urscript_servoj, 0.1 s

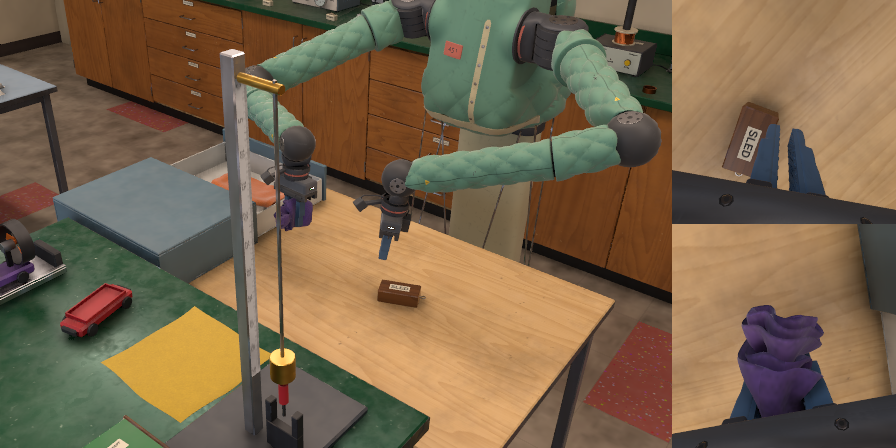R joints 65 34 -74 99 65 -91 63, 802 -88 130, 9 1 -100, -4 -100 -1, 26. L joints 85 45 -104 107 80 -66 8, 750 164 110, 8 -12 -99, -83 -56 0, 10. Torso joints 755. Base. Camera 1966 1016 1065, -66 -55 -51, -64 76 2
servoj([1.1424, 0.5864, -1.2940, 1.7226, 1.1408, -1.5954, 1.1037]) # right
rq_move(196) # right
servoj([1.4900, 0.7878, -1.8142, 1.8685, 1.3970, -1.1578, 0.1372]) # left
rq_move(231) # left
set_torso([0.755])
set_base([0.000, 0.000, 0.0000])

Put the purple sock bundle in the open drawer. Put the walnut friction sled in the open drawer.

servoj([1.1275, 0.6783, -1.2838, 1.8518, 1.1289, -1.5997, 1.1089]) # right
rq_move(201) # right
servoj([1.4795, 0.8084, -1.8164, 1.8614, 1.4006, -1.1468, 0.0679]) # left
rq_move(165) # left
set_base([0.000, 0.000, 0.0003])
